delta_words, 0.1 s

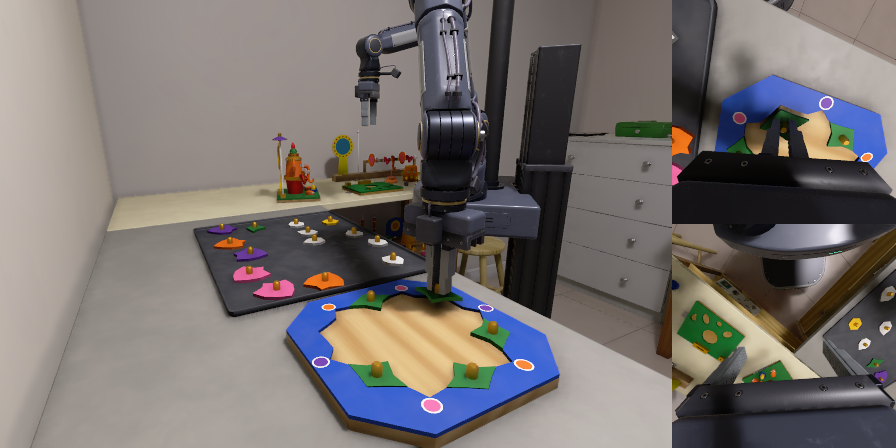R 108 23 1301, 0 100 0, -30 0 -95, 110. L 155 254 549, 0 100 0, 66 0 -75, 11. Base. Camera 304, -1 27 96, 100 2 0

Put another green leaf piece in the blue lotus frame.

R right 0 tipaway 0 L down 2 tipaway 0 close 11 B500500500
